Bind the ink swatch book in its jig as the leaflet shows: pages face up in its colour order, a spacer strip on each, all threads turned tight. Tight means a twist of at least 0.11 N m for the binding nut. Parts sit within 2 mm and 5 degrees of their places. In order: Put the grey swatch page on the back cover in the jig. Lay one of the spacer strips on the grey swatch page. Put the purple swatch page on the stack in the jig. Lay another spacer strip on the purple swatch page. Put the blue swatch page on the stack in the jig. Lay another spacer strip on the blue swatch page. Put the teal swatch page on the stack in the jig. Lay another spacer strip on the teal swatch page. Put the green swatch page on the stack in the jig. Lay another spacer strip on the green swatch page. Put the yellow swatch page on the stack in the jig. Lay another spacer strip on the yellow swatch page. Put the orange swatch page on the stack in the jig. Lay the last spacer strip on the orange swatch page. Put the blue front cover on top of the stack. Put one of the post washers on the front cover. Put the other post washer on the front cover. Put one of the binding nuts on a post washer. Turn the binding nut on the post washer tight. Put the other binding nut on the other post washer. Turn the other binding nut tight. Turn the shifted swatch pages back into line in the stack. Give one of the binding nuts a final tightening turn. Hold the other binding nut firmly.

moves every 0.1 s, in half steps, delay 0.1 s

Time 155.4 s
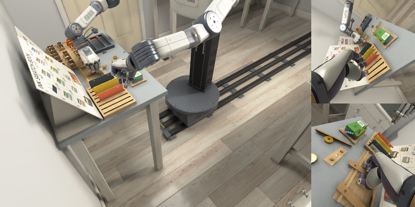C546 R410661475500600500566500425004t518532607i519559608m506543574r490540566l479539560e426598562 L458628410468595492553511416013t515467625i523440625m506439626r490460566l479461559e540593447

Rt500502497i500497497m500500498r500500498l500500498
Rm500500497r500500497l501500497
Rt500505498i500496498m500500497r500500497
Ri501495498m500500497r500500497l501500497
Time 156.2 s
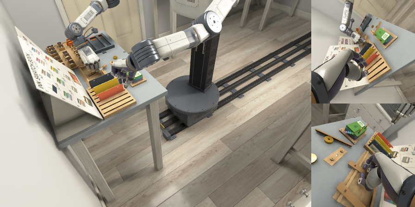C546 R410661475500600500566500425004t518533606i518559608m506544568r490540561l479539555e426598562 L458628410468595492553511416013t515467625i523440625m506439626r490460566l479461559e540593447

R500474500
R500458500t501508496i502491496m500500497r500501498l500501498
R502442499
R505424498500504500500e487456510
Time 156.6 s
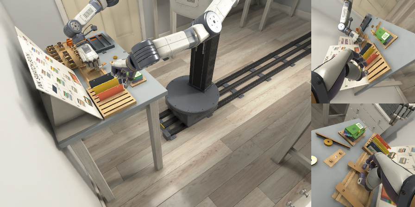C546 R410655475500600500566500425004t518532607i519559608m506544565r490541558l479541552e425594564 L458628410468595492553511416013t515467625i523440625m506439626r490460566l479461559e540594447

R513418494500516500500m500501499r499501498l500501499e483446525
R528434489502534499500
R543458483501550497500
R548480480501556497500
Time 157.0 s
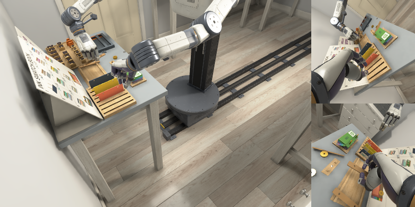C546 R414640474500600501553500415004t518532607i519559608m506544563r490542556l478542551e421584570 L458628410468595492553511416013t515467625i523440625m506439626r490460566l479461559e540594447

R550492479499558498500
R552498479498558496500
R553498480498558496500e503444501
R551500481498558496500
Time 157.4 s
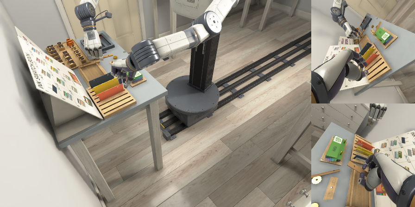C546 R424639470502600500515499401004t518532607i519559608m506544563r490542556l478542551e421576574 L458628410468595492553511416013t515467625i523440625m506439626r490460566l479461559e540594447

R551500481499558498500
R551500481501558497500
R550498479501558497500
R547500478498558496500
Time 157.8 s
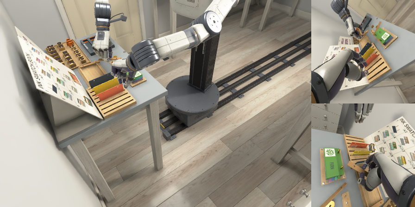C546 R434638466503600499476500403004t518532607i519559608m506544563r490542556l478542551e424565567 L458628410468595492553511416013t515467625i523440625m506439626r490460566l479461559e540594447

R547500478498558496500e528480446
R550500479499560498500e534482439
R550500479499558498500e538486434 L500500500
R552502479499558498500
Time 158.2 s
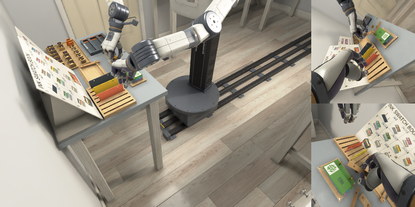C546 R444639462504600497439500421004t518532607i519559608m506544563r490542556l478542551e431562556 L458628410468595492553511416013t515467625i523440625m506439626r490460566l479461559e540593447

R545510482501552497500
R532528488502536499500
R515536495502520499500
R504524500
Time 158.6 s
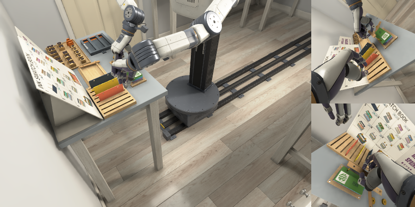C546 R452642459504600496418501443004t518532607i519559608m506544563r490542556l478542551e437565545 L458628410468595492553511416013t515467625i523440625m506439626r490460566l479461559e540594447

hold
R500500500
hold
R499502498503500501500
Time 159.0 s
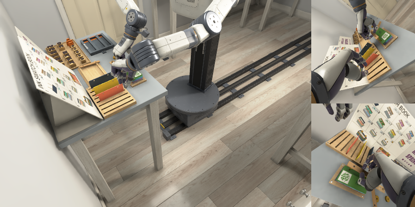C546 R453644459504600496417501445004t518532607i519559608m506544563r490542556l478542551e437565545 L458628410468595492553511416013t515467625i523440625m506439626r490460566l479461559e540594447

R499506498507502501500
R500510500511504504500
R500510500513506505500
R500510500512506503500
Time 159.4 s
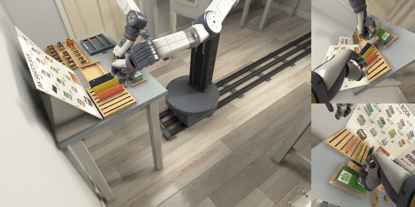C546 R452645459502600501416502446004t518532607i519559608m506544563r490542556l478542551e440566542 L458628410468595492553511416013t515467625i523440625m506439626r490460566l479461559e540594447

R500508500510504502500
R500508500
R500508500
R500506500
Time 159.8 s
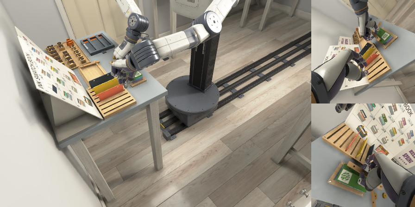C546 R452647459501600507414504449004t518532607i519559608m506544563r490542556l478542551e441567540 L458628410468595492553511416013t515467625i523440625m506439626r490460566l479461559e540594447

hold
hold
R499508498
R499514498498500501500
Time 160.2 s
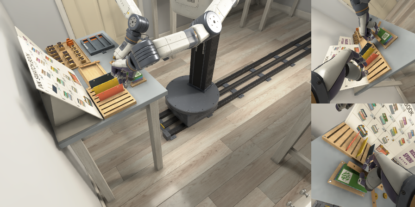C546 R452648459501600507414504449004t518532607i519559608m506544563r490542556l478542551e441568540 L458628410468595492553511416013t515467625i523440625m506439626r490460566l479461559e540594447

R500518500e503504497
R500518500t502508496m500501499r500501500
R500518500
R500518500
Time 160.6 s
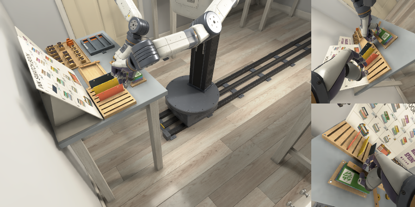C546 R452652459500600506414503449005t519532607i519558608m506545563r490543556l478542551e442569539 L458628410468595492553511416013t515467625i523440625m506439626r490460566l479461559e540594447

hold
R500504500
hold
hold
hold
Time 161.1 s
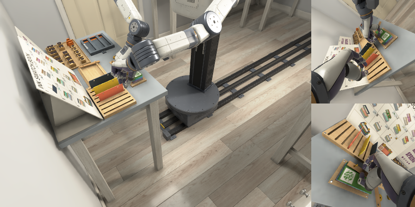C546 R452653459500600506414503448005t519532607i519558608m506545562r490543556l478542551e442570539 L458628410468595492553511416013t515467625i523440625m506439626r490460566l479461559e540594447

hold
Rt501504498i500496498
Rt500499500i500499500
Rt500498500i500502500
Rt500496500i500505500
Rt499494500i499509500m500499503r500499502l500499501
Rt499496500m500498507r500498504l500500503
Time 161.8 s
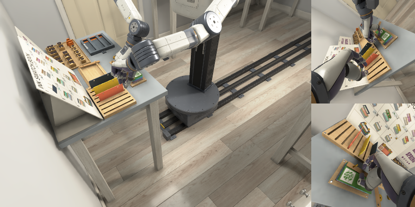C546 R452653459500600506414503449009t519529607i519562608m506545562r490543556l478542551e442570539 L458628410468595492553511416013t515467625i523440625m506439626r490460566l479461559e540594447

Rt499499499i498504499m500498507r500499503l500499503
Rm500499507r500499506l501497504
Rm500500505l501498504
Rr500499505l501499503
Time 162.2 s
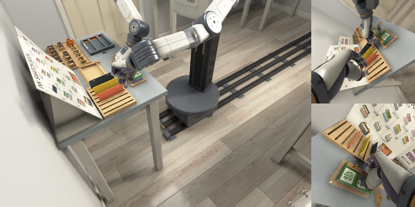C546 R452653459500600506414503449013t517527606i517567608m506543571r490541562l478539556e442570539 L458628410468595492553511416013t515467625i523440625m506439626r490460566l479461559e540594447

R500484500r500500502 L488504521500498500500
R500454500m500500501r500500502l500500502 L464508560
R496430511496488495500e479454536 L446512593500498500500
R489426529489470490500 L440512604500498500500
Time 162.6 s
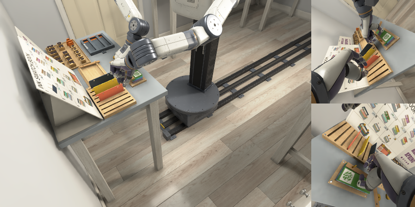C546 R452647459500600505415503448013t517527606i517567607m506543574r490540566l479539559e440565541 L454629417468595492554511416013t515467625i523440625m506439626r490460566l479461559e541601448

R482432548480454485500 L440516600e490534518
R480440557476446482500 L442522595
R479444560474442481500 L453536572500500500500
R481448559475440478500e445508644 L470552536
